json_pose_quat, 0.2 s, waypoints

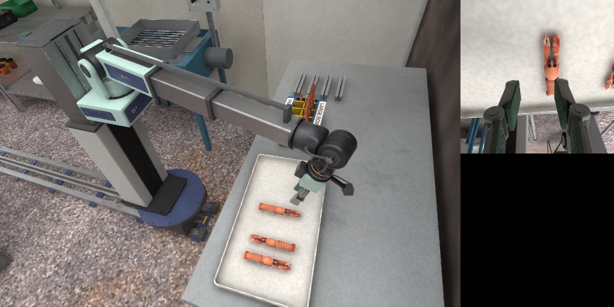R 843 -242 89, -37 -2 -93, 0 -100 2, 36. Base. Camera 929 -712 799, -35 59 -73, 92 37 -15
{"arm": {"position": [0.843, -0.242, 0.089], "rotation": [0.011, 0.982, -0.004, -0.188], "gripper": 0.036}, "base": [0.000, 0.000, 0.000]}

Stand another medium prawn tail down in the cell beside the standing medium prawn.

{"arm": {"position": [0.851, -0.264, 0.063], "rotation": [0.007, 0.972, 0.021, -0.234]}}
